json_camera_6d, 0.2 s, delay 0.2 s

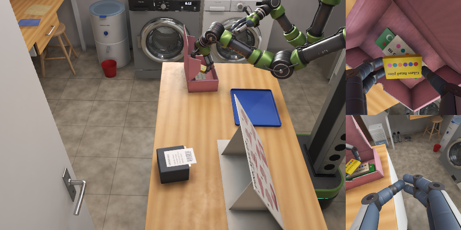R 335 -464 1713, -74 36 56, 21 -68 70, 0, tips 0 -5 143, 12 8 145, -12 7 145. L 149 -254 1637, 2 73 69, -70 -48 53, 66, tips 0 41 145, 12 -44 146, -12 -40 147. Base. Camera 1025, 0 -72 -69
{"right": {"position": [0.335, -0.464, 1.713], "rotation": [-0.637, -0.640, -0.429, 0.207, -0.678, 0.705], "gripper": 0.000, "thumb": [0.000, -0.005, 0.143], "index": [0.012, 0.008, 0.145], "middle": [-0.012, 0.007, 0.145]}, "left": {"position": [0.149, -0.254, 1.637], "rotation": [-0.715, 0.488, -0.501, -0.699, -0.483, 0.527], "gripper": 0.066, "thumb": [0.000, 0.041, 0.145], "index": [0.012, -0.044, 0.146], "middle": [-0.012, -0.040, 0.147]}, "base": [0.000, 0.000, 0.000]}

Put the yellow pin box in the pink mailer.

{"right": {"position": [0.336, -0.464, 1.712], "rotation": [-0.631, -0.644, -0.432, 0.207, -0.677, 0.707], "gripper": 0.004, "thumb": [0.000, -0.011, 0.146], "index": [0.012, 0.010, 0.147], "middle": [-0.012, 0.010, 0.146]}, "left": {"position": [0.146, -0.234, 1.656], "rotation": [-0.719, 0.484, -0.499, -0.695, -0.495, 0.521], "gripper": 0.051, "thumb": [0.000, 0.031, 0.144], "index": [0.012, -0.032, 0.145], "middle": [-0.012, -0.033, 0.146]}, "base": [0.000, 0.000, 0.000]}
